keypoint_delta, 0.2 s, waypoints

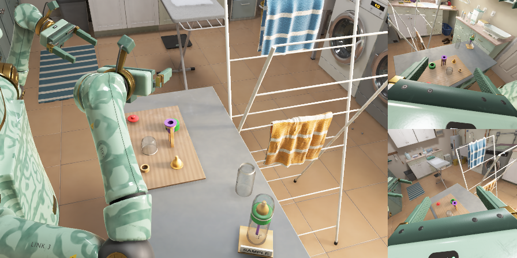R -113 420 705, 25 30 92, 97 -5 -25, 110. L -354 532 1019, 86 39 -32, -36 4 -93, 110. Base. Camera 899, 1 65 76, 100 -1 0

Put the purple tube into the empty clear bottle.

R499500498499499500499499500 L499499499500500500499500500 B509507500
